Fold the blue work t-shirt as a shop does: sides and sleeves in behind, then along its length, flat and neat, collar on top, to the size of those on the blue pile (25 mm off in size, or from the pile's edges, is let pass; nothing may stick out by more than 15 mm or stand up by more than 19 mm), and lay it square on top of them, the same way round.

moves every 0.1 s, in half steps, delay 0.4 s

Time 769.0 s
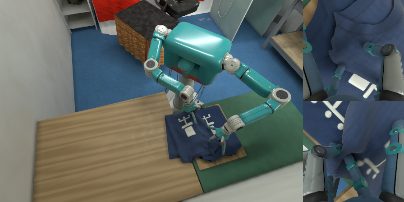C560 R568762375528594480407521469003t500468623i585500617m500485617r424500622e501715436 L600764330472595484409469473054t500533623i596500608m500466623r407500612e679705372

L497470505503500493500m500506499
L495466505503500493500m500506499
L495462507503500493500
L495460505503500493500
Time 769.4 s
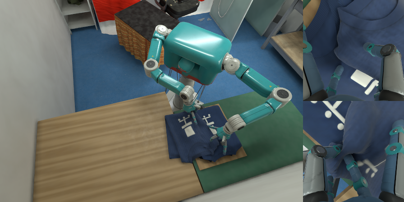C560 R568762375528594480407521469003t500468623i585500617m500485617r424500622e501715436 L602763330475596486408472472060t500533623i596500608m500460624r407500612e679704372

L499474504
L500490502m500501500
hold
hold
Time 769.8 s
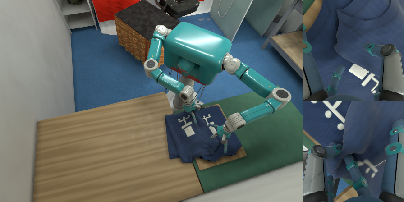C560 R568762375528594480407521469003t500468623i585500617m500485617r424500622e501715436 L601757331480597488407477472054t500533623i596500608m500465623r407500612e676703370

L496496501t500496500m500505500
L490496500t500488500m500512500
L481498497t500488500m500512500
L473498496502500498500t500488500m500513500
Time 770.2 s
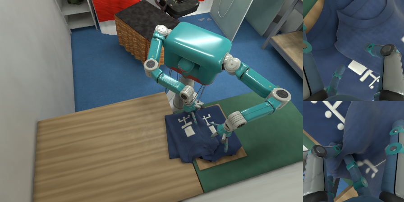C560 R568762375528594480407521469003t500468623i585500617m500485617r424500622e501715436 L601754331481598489406479472053t500533623i596500608m500466623r407500612e675703370

L465498493t500488500m500513500
L456498492502500500500t500490500m500511500
L448498492t500491496i498500502m500514493r497500498
L442498491502500500500t500497500i501500500m500504499r496500497
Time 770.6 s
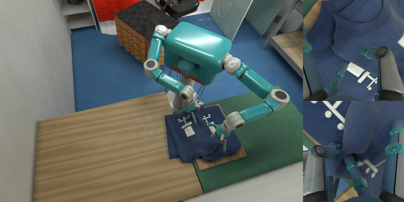C560 R568762375528594480407521469003t500468623i585500617m500485617r424500622e501715436 L598753331481598490406479472032t500522623i596500608m500476624r407500612e673704368

L442500491502500498500t500493496i499500501m500512494r497500498
L442500492t500483489i496500503m500523484r501500501
L445500494502500500500t500499500i500500499m500501500r499500499
L445502494t500498500i498500501m500503499r503500502
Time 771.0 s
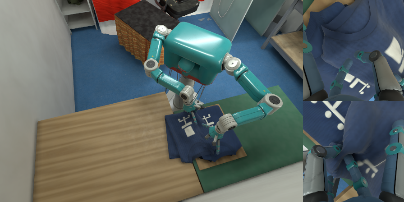C560 R568762375528594480407521469003t500468623i585500617m500485617r424500622e501715436 L587754329482598492406480471005t500510621i596500609m500491621r406500611e664707363

L445502496502500500500t500504503i505500496m500493504r499500499
L445502498502500498500t500502501i504500496m500498502
L445506498t500503502i506500495m500495503
L443512498500500498500t500494497i503500498m500507496r498500498
